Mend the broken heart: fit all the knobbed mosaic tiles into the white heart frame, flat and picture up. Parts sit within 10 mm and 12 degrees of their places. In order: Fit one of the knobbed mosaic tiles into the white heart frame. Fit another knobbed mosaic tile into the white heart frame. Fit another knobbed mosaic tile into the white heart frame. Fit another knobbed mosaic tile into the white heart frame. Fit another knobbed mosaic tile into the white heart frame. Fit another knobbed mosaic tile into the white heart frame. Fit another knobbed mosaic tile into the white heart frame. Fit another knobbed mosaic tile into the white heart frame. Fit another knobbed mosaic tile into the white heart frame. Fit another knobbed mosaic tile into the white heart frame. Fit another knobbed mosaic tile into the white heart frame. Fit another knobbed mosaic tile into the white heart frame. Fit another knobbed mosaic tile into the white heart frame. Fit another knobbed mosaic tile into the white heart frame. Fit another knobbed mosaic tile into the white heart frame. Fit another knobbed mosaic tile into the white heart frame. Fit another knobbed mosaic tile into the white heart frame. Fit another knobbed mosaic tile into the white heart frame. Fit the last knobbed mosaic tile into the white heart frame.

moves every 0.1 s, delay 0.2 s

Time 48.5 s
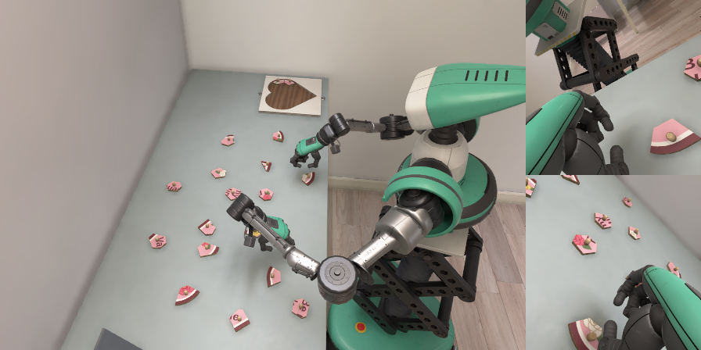C545 R533767526500600500400500504011t518529606i517566608m506543574r490540566l479539559e621753570 L504767435499600500400499492011t518471607i518435608m506457574r490460566l478461560e537719379

B502509510
B502509511
B502509511
B502510512
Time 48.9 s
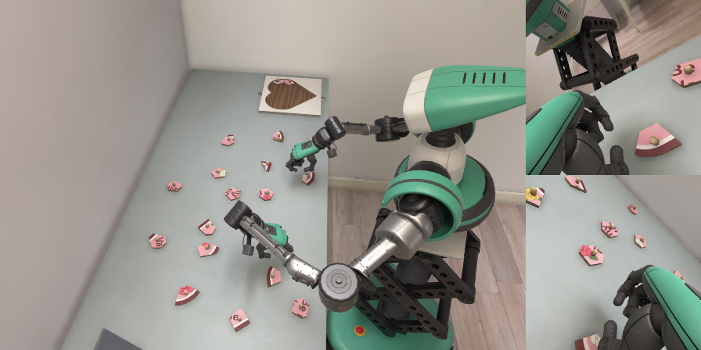C545 R528767520500600500400500501011t518529606i517566608m506543574r490540566l479539559e615753566 L502768427500600500401500489011t518471607i518435608m506457574r490460566l478461560e538719372

B503511512
B503510512
B503510512
B502510513
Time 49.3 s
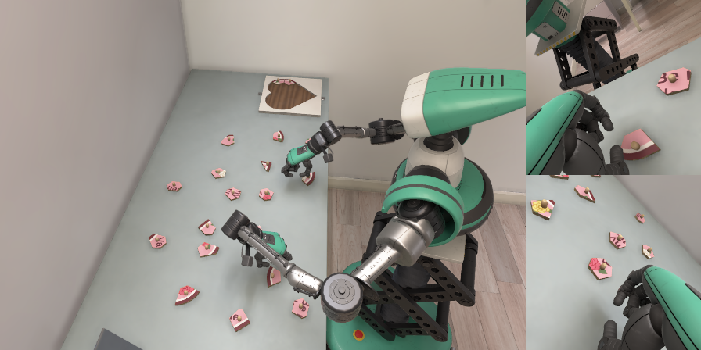C545 R523767512500600500400500497011t518529606i517566608m506543574r490540566l479539559e608753561 L501767419500600500401499485011t518471607i518435608m506457574r490460566l478461560e538719366

B502511513
B502510512
B503510512
B503510512
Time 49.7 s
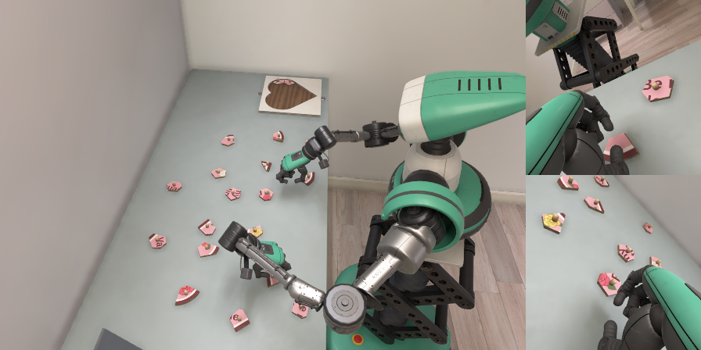C545 R519767505500600500400500493011t518529606i517566608m506543574r490540566l479539559e601753557 L500767410500600500402500481011t518471607i518435608m506457574r490460566l478461560e539719358

B502509511
B502508510
B502508510
B502508509
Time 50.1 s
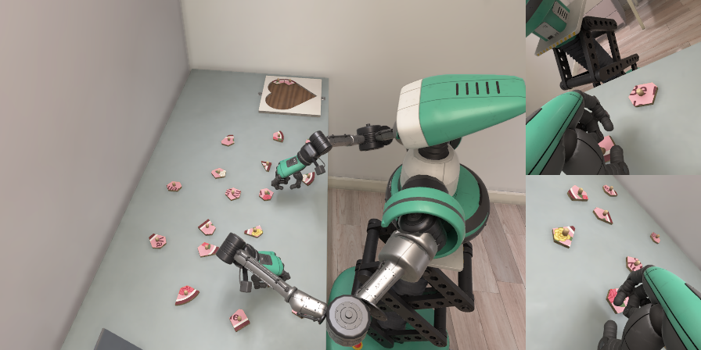C545 R514767498500600500401500490011t518529606i517566608m506543574r490540566l479539559e596753553 L499768403500600500402500478011t518471607i518435608m506457574r490460566l478461560e540719352

B502507508
B502507508
B501506507
B501505506
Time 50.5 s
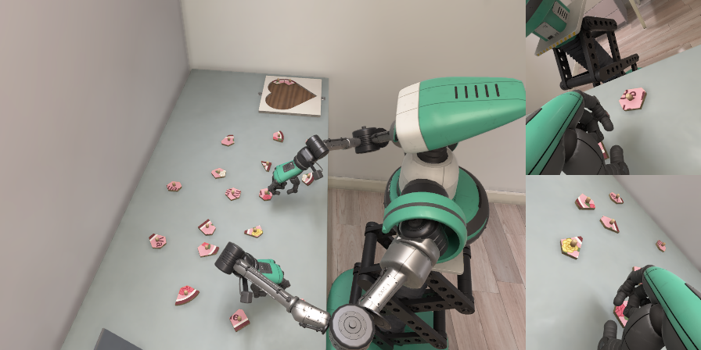C545 R511767492500600500401500487011t518529606i517566608m506543574r490540566l479539559e591753549 L499768396500600500403500475011t518471607i518435608m506457574r490460566l478461560e541719347

B501504505
B501503504
B500502502
B500501501
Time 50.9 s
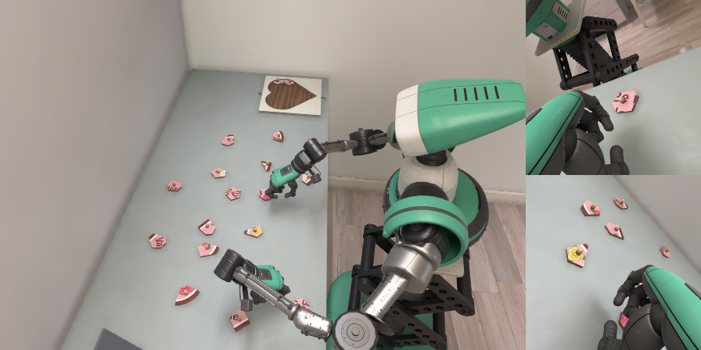C545 R510767488500600500401500485011t518529606i517566608m506543574r490540566l479539559e589753547 L499768392500600500404500474011t518471607i518435608m506457574r490460566l478461560e542719344

hold
hold
hold
hold
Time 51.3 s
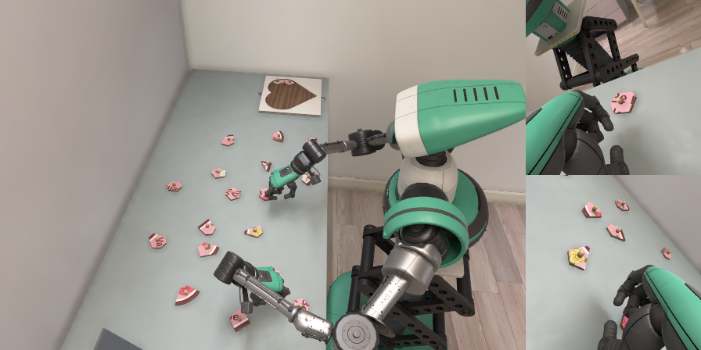C545 R509767487500600500401500485011t518529606i517566608m506543574r490540566l479539559e588753547 L499768392500600500404500473011t518471607i518435608m506457574r490460566l478461560e542719344

hold
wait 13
R492500498 L494501499500503500500
R482501495500499500500 L487502497500508500500
R470501492500498500500 L479504496500513500500e482491515
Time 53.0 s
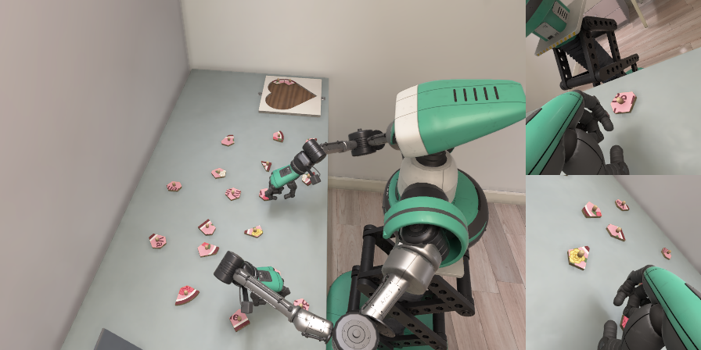C545 R509767487500600500401500485011t518529606i517566608m506543574r490540566l479539559e588753547 L498768392500600500403500474011t518471607i518435608m506457574r490460566l478461560e542719344

R460502489500498500500 L472505495500517500500e477479519
R452502487500498500500 L469505494500518500500e476478523
R448503486500497501500 L472507494500517500500e479483524
R446503485500497501500 L478508495500514501500e484491520
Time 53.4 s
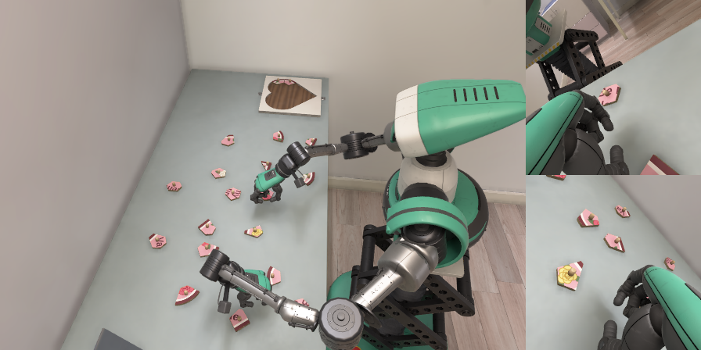C545 R492768483501600500402501482011t518529606i517566608m506543574r490540566l479539559e576750538 L487770389501600500400501498011t518471607i518435608m506457574r490460566l478461560e532713353

R446502485500497501500 L484509496499510501500
R446503485499497501500 L491510498499506501500
R446503485499497501500 L496508499500503500500
R451503486500498501500 L499504500
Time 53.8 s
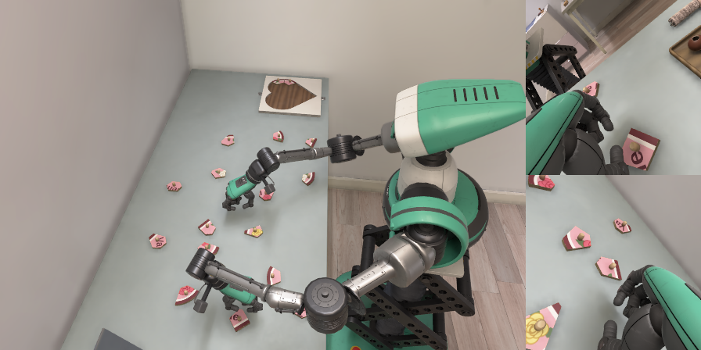C545 R468770476501600500403501477011t518529606i517566608m506543574r490540566l479539559e561742524 L479774388500600500401500514011t518471607i518435608m506457574r490460566l478461560e527712360

R458504487500498502500e476464467 L500501500
R469507490500498502500e482466473
R478508495e488473475
R486508497e494483480
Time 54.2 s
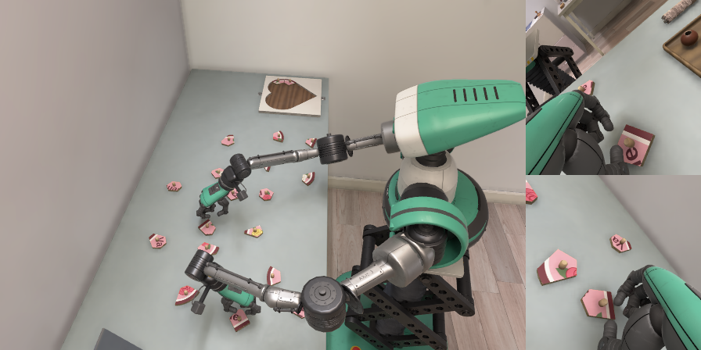C545 R450772471501600500404501474011t518529606i517566608m506543574r490540566l479539559e551727509 L479775387501600500401501515011t518471607i518435608m506457574r490460566l478461560e527712361

R493507499e497491487
R497504500e499496495
Re500499499
hold
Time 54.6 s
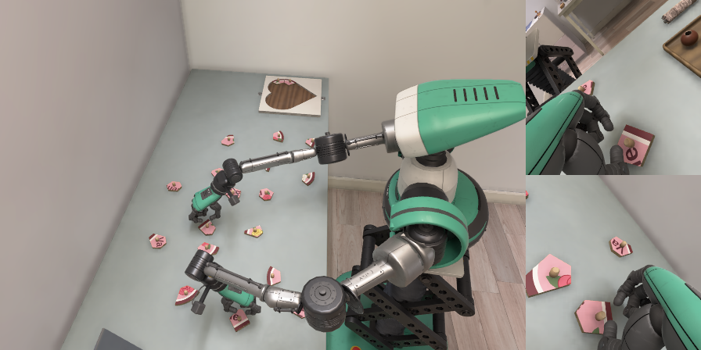C545 R446775470501600500404501474011t518529606i517566608m506543574r490540566l479539559e549722503 L479775387500600500401500515011t518471607i518435608m506457574r490460566l478461560e527712361

hold
R501504497 L498505496
R502509494 L496510493
R501512495 L497513495
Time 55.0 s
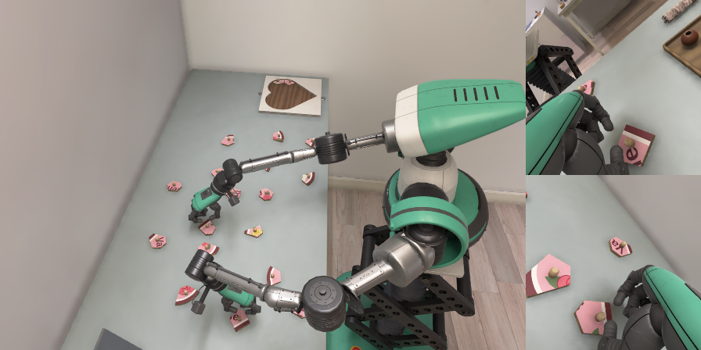C545 R446776470500600500404500474011t518529606i517566608m506543574r490540566l479539559e549722502 L478776387500600500401500515011t518471607i518435608m506457574r490460566l478461560e527712361

R500512499 L499513498
R501510500e499499498 L501510500
R501507500e499498500 L501506500
Re499499500
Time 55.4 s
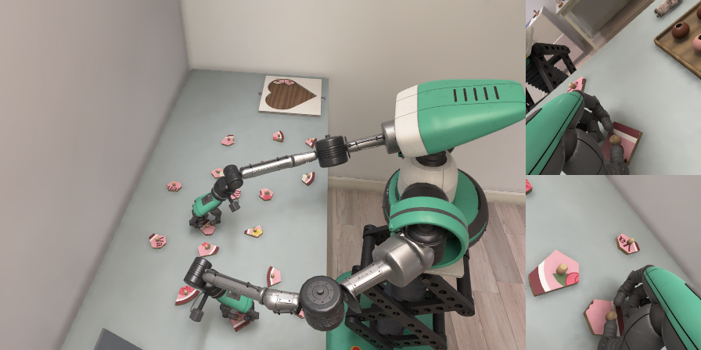C545 R446781469500600500404500474011t518529606i517566608m506543574r490540566l479539559e549722500 L477781385501600500401501515011t518471607i518435608m506457574r490460566l478461560e526715363

R500500500
hold
hold
Rt500505500i501494499 Lt499495500i500505500
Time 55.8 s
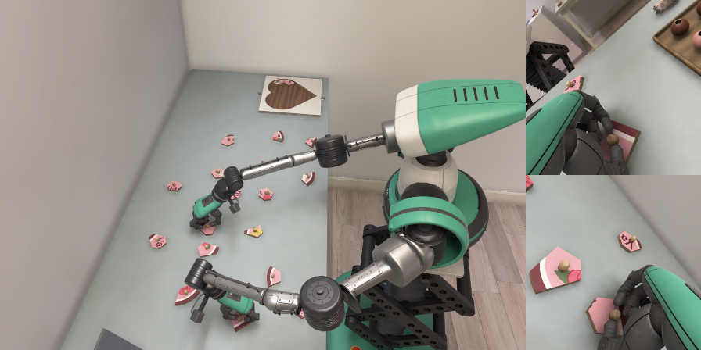C545 R446782469500600500404500474011t518529606i517566608m506543574r490540566l479539559e549722500 L478782385500600500401500515011t518471607i518435608m506457574r490460566l478461560e526715363

R500500501499500500500 L500499500501500500500
Ri501495500 Lt500496500i501505500
R500500500501500500500i500495500 L500500500499500500500i501505500
Rt500501500i500495500 Lt501499500i501505500
R500499500t500502500i501495500 Lt500498500i500503500
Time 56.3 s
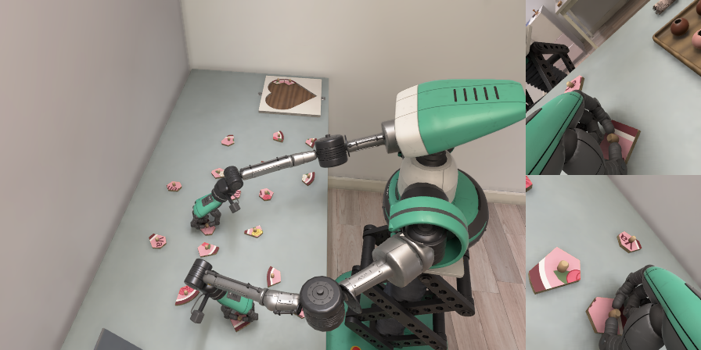C545 R446782469500600499404500474004t518533606i518560608m506543574r490540566l479539559e549722500 L477782385500600501401500515003t517467607i518440608m506457574r490460566l478461560e526715363

Rt500499499i500499499 Lt500500499i500501499r500500499
R500499501t500501498i500498498m500500497r500500498l500500498 L500499500t500499498i500502498m500500497r500500497l500500498
R500494500r500500497 L500495500l501500497
R501488500t500504499i500497499m500500497l500500497e498496512 L500489501t500497499i500504499m500500497r500500497
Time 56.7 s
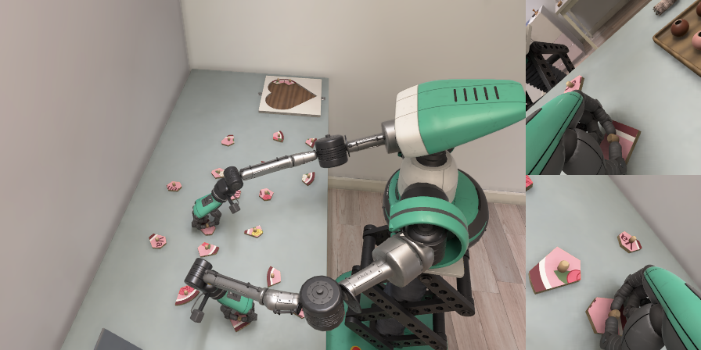C545 R446782469500600500404500474002t518533607i519557608m506543574r490540566l479539559e549722499 L477782385500600500401501515002t518466607i519442608m506457574r490460566l478461560e526715363

R503482500t500503500m500500497r500500497e498494519 L500482503500498501500m500500497r500500497l501499498
R506478499m500500497r500500497l501501498e499493525 L499478506500495501500m500500497l500500498
R516480497499502500500m500500497l501501498e501496536 L496481517500488500500m500500497r500499498l500500498
R529487495499505500500r499501498l500501498e506502545 L493486529500480499500m500500497r500499498l500499498
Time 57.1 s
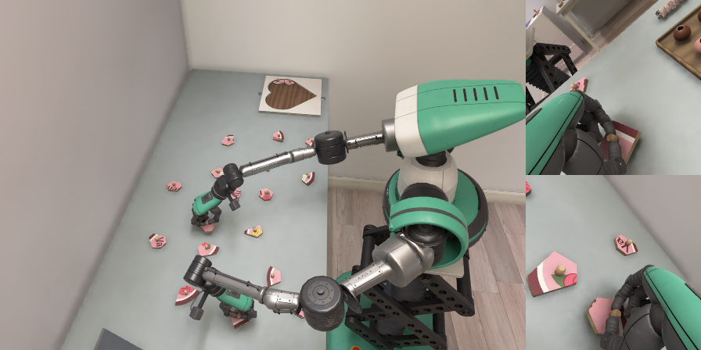C545 R446776469500600500404500474001t518534606i518557608m506543570r491540562l479539556e548719507 L477776386500600500401500513001t517466606i518443608m507457570r490460562l479460556e527713362

R541492493500507500500e510504545 L489491542500471500500
R550496491500508499500 L487496551500465500500
R554498490500509499500 L487498555501462500500
R554499490500509499500 L486500555501461500500e495503514
